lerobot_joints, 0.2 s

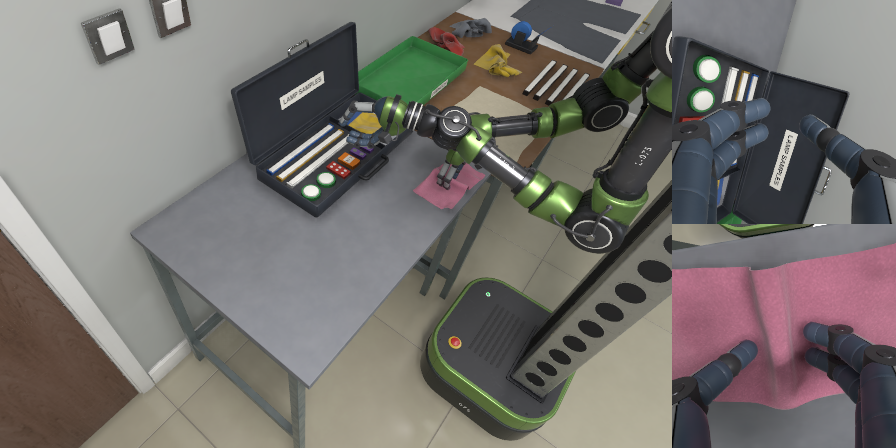R joints -40 12 68 -29 -106 -49, 417 -3 818, 0 2 -100, 4 100 2, 38, tips 0 -31 145, 12 24 147, -12 24 147. L joints 2 -12 116 -65 -20 -118, 590 312 1101, 76 29 -58, 54 20 82, 24, tips 0 22 145, 12 -20 147, -12 -20 147. Torso joints 757. Base. Camera 115 1000 1761, 37 -52 -77, -77 -63 5
{"right_j1.pos": -40.0, "right_j2.pos": 11.5, "right_j3.pos": 68.4, "right_j4.pos": -28.9, "right_j5.pos": -106.4, "right_j6.pos": -49.4, "right_grip.pos": 30, "right_thumb_x.pos": 0.0, "right_thumb_y.pos": -30.6, "right_thumb_z.pos": 145.3, "right_index_x.pos": 11.5, "right_index_y.pos": 23.9, "right_index_z.pos": 146.6, "right_middle_x.pos": -11.5, "right_middle_y.pos": 24.5, "right_middle_z.pos": 146.6, "left_j1.pos": 2.2, "left_j2.pos": -12.1, "left_j3.pos": 116.3, "left_j4.pos": -64.7, "left_j5.pos": -20.5, "left_j6.pos": -118.5, "left_grip.pos": 19, "left_thumb_x.pos": 0.0, "left_thumb_y.pos": 21.6, "left_thumb_z.pos": 145.2, "left_index_x.pos": 11.5, "left_index_y.pos": -19.7, "left_index_z.pos": 146.6, "left_middle_x.pos": -11.5, "left_middle_y.pos": -20.1, "left_middle_z.pos": 146.9, "t1.pos": 757.5, "forward.pos": 0.0, "left.pos": 0.0, "turn_left.pos": 0.0}

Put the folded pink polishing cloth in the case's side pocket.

{"right_j1.pos": -39.6, "right_j2.pos": 11.0, "right_j3.pos": 68.9, "right_j4.pos": -28.2, "right_j5.pos": -105.6, "right_j6.pos": -49.4, "right_grip.pos": 23, "right_thumb_x.pos": 0.0, "right_thumb_y.pos": -25.5, "right_thumb_z.pos": 145.3, "right_index_x.pos": 11.5, "right_index_y.pos": 18.9, "right_index_z.pos": 146.6, "right_middle_x.pos": -11.5, "right_middle_y.pos": 19.5, "right_middle_z.pos": 146.6, "left_j1.pos": 2.2, "left_j2.pos": -12.0, "left_j3.pos": 116.3, "left_j4.pos": -64.6, "left_j5.pos": -20.5, "left_j6.pos": -118.6, "left_grip.pos": 20, "left_thumb_x.pos": 0.0, "left_thumb_y.pos": 21.5, "left_thumb_z.pos": 145.0, "left_index_x.pos": 11.5, "left_index_y.pos": -19.8, "left_index_z.pos": 146.5, "left_middle_x.pos": -11.5, "left_middle_y.pos": -21.2, "left_middle_z.pos": 146.6, "t1.pos": 757.2, "forward.pos": 0.0, "left.pos": 0.0, "turn_left.pos": 0.0}
